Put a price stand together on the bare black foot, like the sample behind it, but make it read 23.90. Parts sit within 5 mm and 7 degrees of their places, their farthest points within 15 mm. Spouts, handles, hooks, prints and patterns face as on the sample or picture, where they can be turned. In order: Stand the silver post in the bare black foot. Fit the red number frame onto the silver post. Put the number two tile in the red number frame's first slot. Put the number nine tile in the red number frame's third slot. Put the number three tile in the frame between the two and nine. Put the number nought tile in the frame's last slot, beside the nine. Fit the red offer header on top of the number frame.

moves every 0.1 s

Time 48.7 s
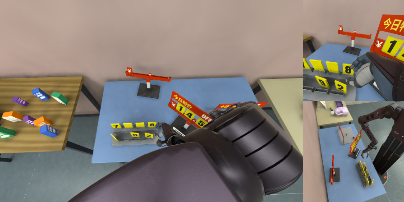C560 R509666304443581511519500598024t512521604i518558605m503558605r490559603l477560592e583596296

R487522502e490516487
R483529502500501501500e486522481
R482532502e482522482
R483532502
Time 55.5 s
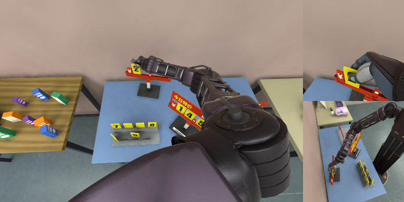C560 R478641396441580514517495598002t512531604i517546605m504546604r490559603l477560592e550589325

R498502505498500500500
R497505511496500501500
R497508512495500502500
R498510508496500501500
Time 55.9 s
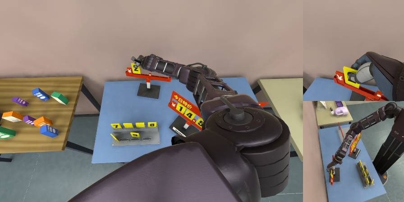C560 R477643399440580510517500599002t512531604i517546605m504546604r490559603l477560592e546587327

R499510503
R499509500
R500509498
R500509498
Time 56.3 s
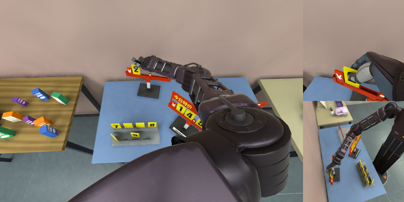C560 R477648401440580509517502599002t512531604i517546605m504546604r490559603l477560592e542588327

R500508498500499500500
R500506498
hold
hold
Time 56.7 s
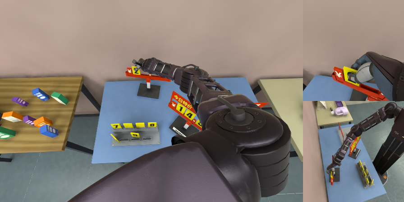C560 R477650400440580508516502599002t512531604i517546605m504546604r490559603l477560592e540589327

hold
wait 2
R500500499t499501500i501500500m500500501
Rt499500500i500499500m500499500
Rt500498500i500502500m500502500r500502500l500502500
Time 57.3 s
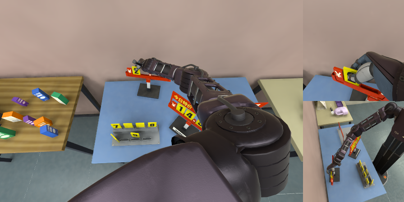C560 R477651400440580508516502599004t512530605i518546605m504547605r490559603l477560592e540589327

Rt500496500i500504500m500504499r500505500l500505500
Rt500491500i500511500m500510500r500510500l500508500
Rm500509500r500505500l500505500
Rt501494500r500498500l500500499
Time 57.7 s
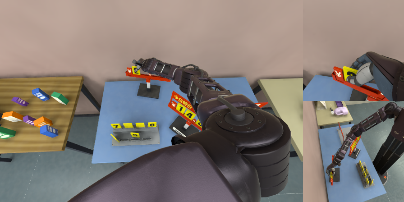C560 R477651400440580508516502599020t512523605i518555605m504555605r489567603l477567592e540589327

Rm500503500r500493500l500495500
Ri500501500r500493499l500493500
Rl500495500
R499490498
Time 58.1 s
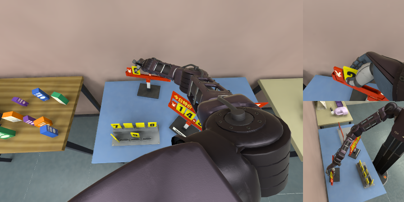C560 R477651400440580508516502599025t513521605i517558605m504558605r490559602l477561592e540589327

R499475498500499500500r500499500
R500466496
R500466491501500500500
R499475480501500499500e524494499
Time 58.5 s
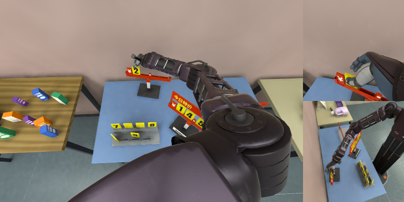C560 R477640399440580508515502599025t513520605i517558605m504558605r490558602l477560592e547586328

R499488466501499499500e526501493
R499501454502499499500e525510487
R500510446503500499500e523516481
R499514444503500499500
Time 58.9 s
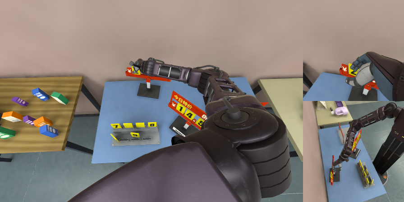C560 R477638383442581510515498599025t513520605i517558605m504558605r490558602l477560592e557588323

R500518442503499498500
R500519443503499498500
R500520443503499498500
R501520443503499498500e509518477
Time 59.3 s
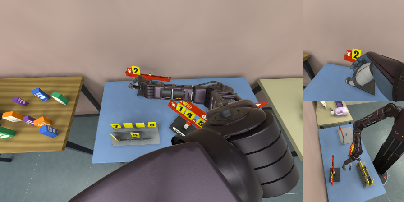C560 R478646360444582514514493599025t513520605i517558605m504558605r490558602l477560592e563597313

R502520443504499497500e508517477
R504521444504499497500e506518474
R505521443503499498500e506518471
R506520445503499498500e506516471
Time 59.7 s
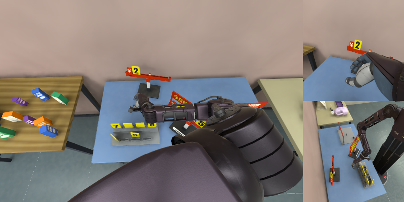C560 R480654337446583517513488598025t513520605i517558605m504558605r490558602l477560592e566604303

R507519446503499498500e505514470
R509519449503500498500e505512471
R509517455502500499500e505510472
R509515461501500499500e507509469
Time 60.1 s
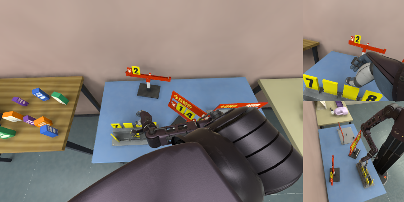C560 R484662317448583520512483598025t513520605i517558605m504558605r490558602l477560592e568610291

R508512469501500499500e508508469
R508509476e507505472
R506507481e506503479
R504504488e504501486
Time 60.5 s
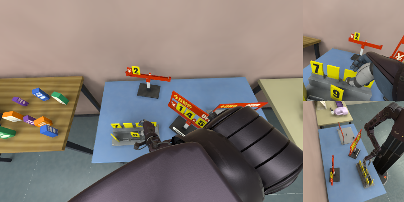C560 R487665306449583521512482598025t513520605i517558605m504558605r490558602l477560592e570612280

hold
hold
hold
hold
hold
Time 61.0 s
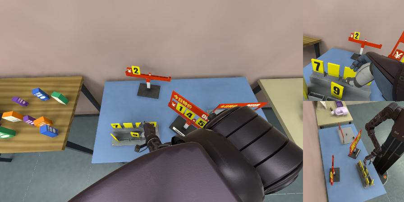C560 R488666305449583521512483598025t513520605i517558605m504558605r490558602l477560592e571612278

hold
R499501500
R498501501
R498501501
hold
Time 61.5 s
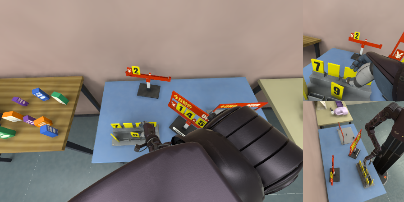C560 R488666305449583521512483598025t513520605i517558605m504558605r490558602l477560592e571612278

hold
hold
R493508501t500504499i500499500r500498500l500498500
R486517502t501511498i500495499m500498500
R480524502t500504499i500498500m499500500r500499500l500499500
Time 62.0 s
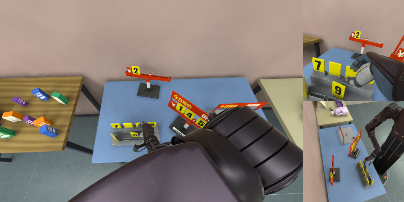C560 R485670306449583521512483598020t513524604i517556605m504558605r490557602l477559592e567614278

R479527502500499499500t501509498i500495499m500498500
R482527502t499495501i500502501
R487524502m500499500
R492519501
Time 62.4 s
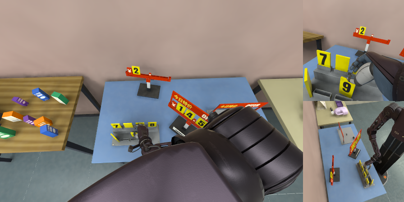C560 R479680307449584521511482598018t513525604i517556606m504556605r490557602l477558592e558618276

R496515500
R498512500t500499500
R498512500e493502502
R499512500e493502502
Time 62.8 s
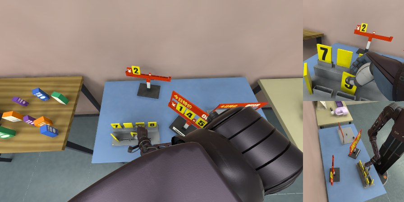C560 R477686307449584521511482598021t512523604i517556606m503556605r490557602l477558592e554619276

R499512500e493501500
R499511499e493501499
R499510499
R500506500
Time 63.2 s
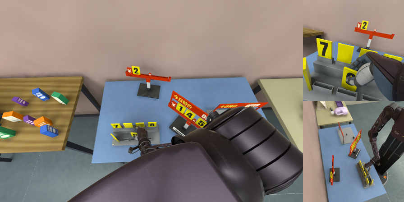C560 R477690307449584521511483598021t512522604i517556606m503556605r490557602l477558592e552620275

hold
hold
hold
Rt501510500i500492500m500491501
hold
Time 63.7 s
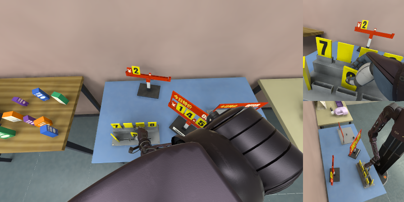C560 R478691307449584521511483598018t512524605i517555606m503554605r490557602l477558592e551620275

Ri500491500m500491500
Ri500495499m500496499
Rt500502500
Rt500504499i500495498m500498499
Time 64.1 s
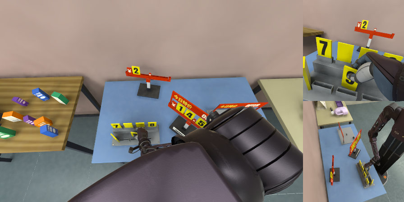C560 R478691307449584521511483598004t513531605i518547606m503546605r490557602l477558592e551620275

Rt500507499i500494498m500497499
Rt499508498i500493498
Rt500510497i500493498m501497499
Rt500512496i499493498m501496499
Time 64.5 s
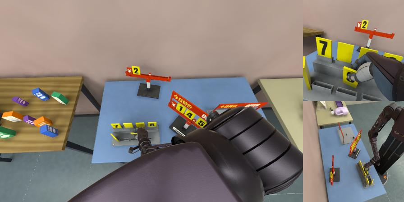C560 R478691307449584521511483598002t512531605i518546605m503546606r490557602l477558592e551620275

Rt500514494m501496498
hold
hold
R498479495
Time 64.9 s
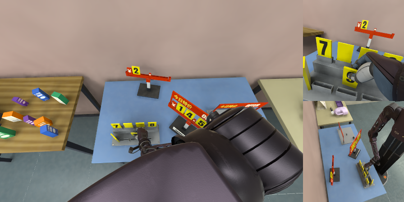C560 R478691307449584521511483598002t512532604i518546606m504547606r490557602l477558592e551620275

R497458490499501500500
R498447489e524493500
R498445490499500500500
R498448494499500500500e517495495
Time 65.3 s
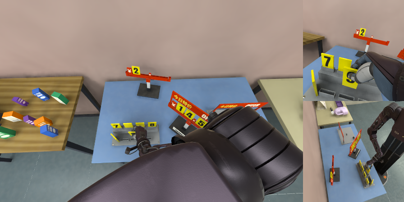C560 R477675304449584520512484598002t512532604i518546606m504547606r490557602l477558592e560617275

R498452500e513498487
R498458509499500500500e508499485
R498464516e504500487
R498470525499500501500e500500492
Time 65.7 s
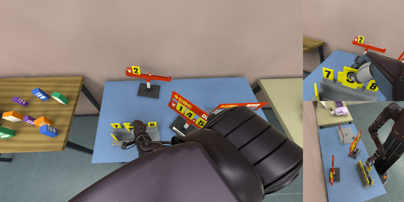C560 R477654306449584518512486598002t512532604i518546606m504547606r490557602l477558592e564617270

R499475533499501501500e498500505
R500481542
R502485548499501500500
R505487552498501500500
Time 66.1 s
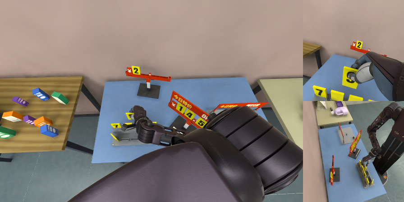C560 R477646322449584518513487598002t512532604i518546606m504547606r490557602l477558592e563616277

R508488552498501501500
R511489553498500501500e508485538
R515490552e510482537
R519492553498501500500e512480533
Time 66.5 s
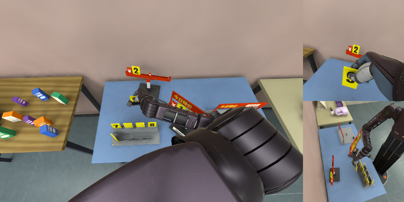C560 R482641343448584515513490599002t512532604i518546606m504547606r490557602l477558592e566610291

R522495552e512479529
R524496551498501500500
R526497549
R528498548499501500500
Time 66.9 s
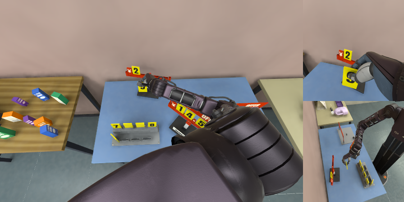C560 R491640364448584513514493599002t512533604i518546606m504547606r490557602l477558592e570602302

R529500545499501500500
R527501539
R525501534499500500500
R521500528
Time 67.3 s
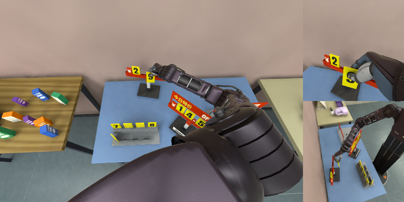C560 R502640381448584512515495599002t512533604i518546606m504547606r490557602l477558592e572595309

R518500522
R513501516
R509501511
R504500506
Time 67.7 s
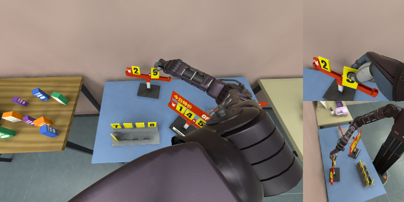C560 R508641389448584512515495599002t512533604i518546606m504547606r490557602l477558592e573592312

hold
hold
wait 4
R500499498
hold
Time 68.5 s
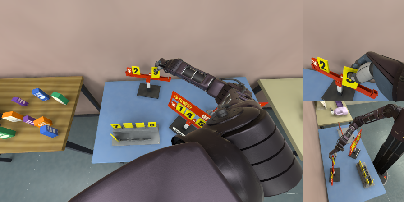C560 R509641390448584512515495599002t512533604i518546606m504547606r490557602l477558592e573592312

hold
hold
R498500502501505499500e496503500
R498501506503509498500
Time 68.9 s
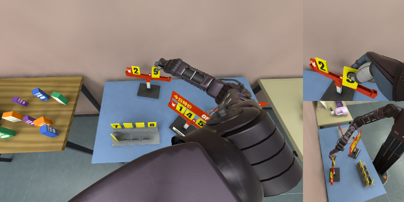C560 R509641390448585513517495598002t512533604i518546606m504547606r490557602l477558592e572592312

R497502508504511498500
R498502507504510498500
R498502505503507499500
R499502503
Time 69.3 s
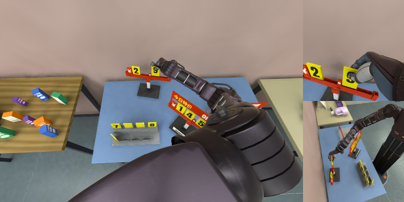C560 R508642394453585524530490595002t512533604i518546606m504547606r490557602l477558592e567597311

R499502501
hold
hold
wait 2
R499503500500501499500
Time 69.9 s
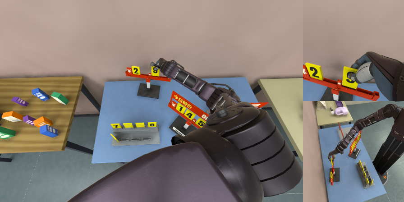C560 R508642394453585525530489595002t512533604i518546606m504547606r490557602l477558592e566598311

R499508501
R499510501
R500510500
R500509499501499499500
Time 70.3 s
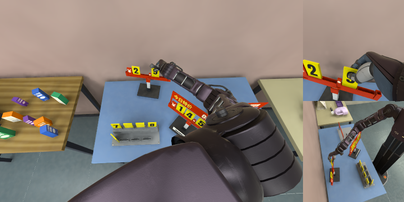C560 R508647395454585525531489594002t512533604i518546606m504547606r490557602l477558592e564599310

R500509499
R500507499500499500500
R500505500
R500503500
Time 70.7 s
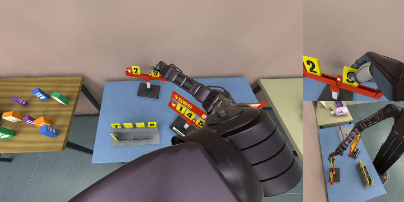C560 R509650395454585525530489595002t512533604i518546606m504547606r490557602l477558592e563600310

R499501499
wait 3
Rt499500500i500499500m500499500
Rt500499500i500499500m500499500
Rt500498500i500502500m500502500r500502500l500502500
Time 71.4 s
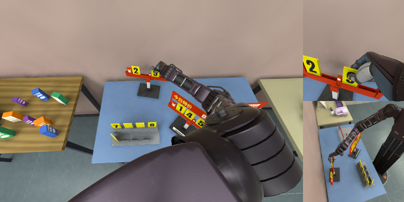C560 R509650395454585525530489595004t512530605i518547606m504547606r490557602l477559592e563600310

Rt500497500i500504500m500504500r500505500l500505500
Rt500491500i500515500m500510500r500511500l500511500
Rt501490500i500511499m500510499r500507500l500507500
Rt501493500i500507499m499506499r500501500l501500500
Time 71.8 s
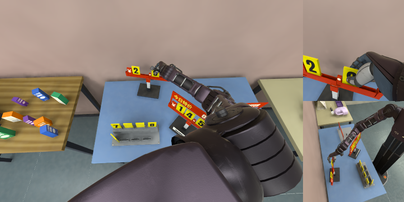C560 R509650395454585525530489595023t512522605i518558606m504557605r489566602l477568592e563600310

Ri500501499r500494500l500494500
Rr500493500l500493500
hold
hold
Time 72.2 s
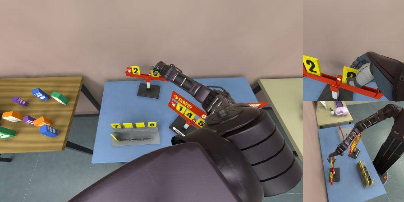C560 R509650395454585525530489595025t512520604i518558605m503558605r490559602l477561592e563600310

hold
hold
hold
hold
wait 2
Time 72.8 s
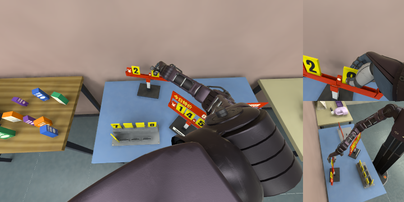C560 R509650395454585525530489595025t512520604i518558605m503558605r490558602l477560592e563600310

hold
R499484499
R499469499501499500500
R499460497503494499500
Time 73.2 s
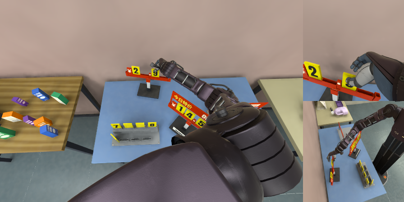C560 R509642395454585525529488595025t512520604i518558605m503558605r490558602l477560592e565598311

R497462494505489498500e524478507
R493468490507485498500e523479505
R490475487507483498500
R487483483508482498500
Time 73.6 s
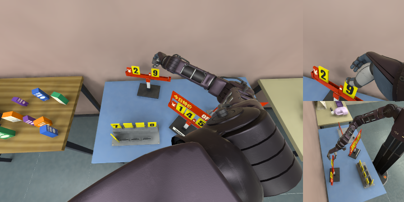C560 R506630391451584523508478597025t512520604i518558605m503558605r490558602l477560592e574590312

R486488481508482498500
R486493480508482498500
R487495481508482499500
R487498482508482499500
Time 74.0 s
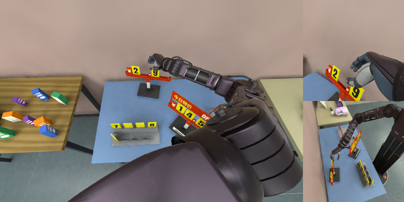C560 R500627383448583520482467593025t512520604i518558605m503558605r490558602l477560592e578587312

R487500482508482498500
R487501483508482498500
R487501484508482498500
R488502485508482498500
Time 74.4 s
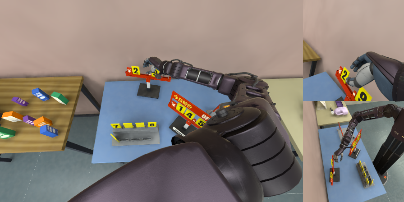C560 R495627377446583516459458581025t512520604i518558605m503558605r490558602l477560592e580584313

R489503484508482498500
R489503484508483498500
R489502485508483498500
R489502485508482498500
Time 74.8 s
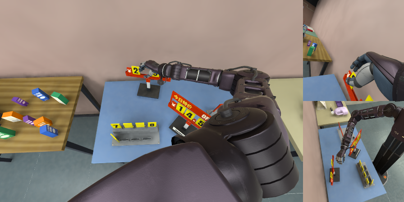C560 R491629371445582512440450563025t512520604i518558605m503558605r490558602l477560592e580580316

R490503485508482498500
R490503485508482497500
R490503485508482497500
R490503486507482498500
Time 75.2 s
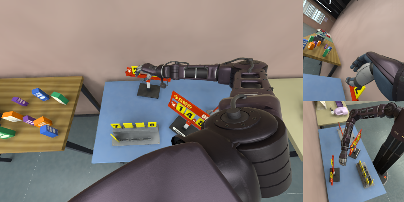C560 R487630365445583507425447539025t512520604i518558605m503558605r490558602l477560592e577575321

R489504485507482498500
R490504486508483498500
R491505486508483498500
R491505485508482498500
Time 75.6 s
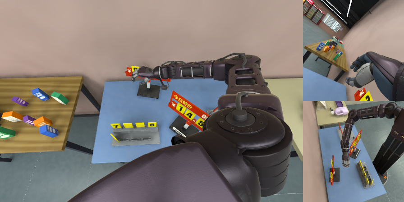C560 R483632359446584503417446513025t512520604i518558605m503558605r490558602l477560592e573573325

R490505485508482497500
R490505486508482497500
R490505486508482498500
R491506486508482498500
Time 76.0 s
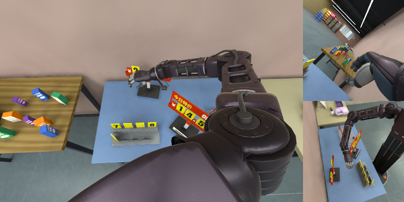C560 R480634354448585500415448489025t512520604i518558605m503558605r490558602l477560592e567572328

R491506485508483498500
R491506485508483498500
R491506485508482498500
R491507486508482498500
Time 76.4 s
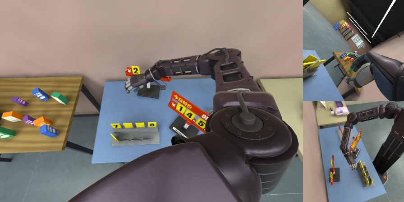C560 R477637348451587497420453463025t512520604i518558605m503558605r490558602l477560592e561573331

R491507485508482497500
R492508485509482497500
R492508485509482498500
R492509485508483498500
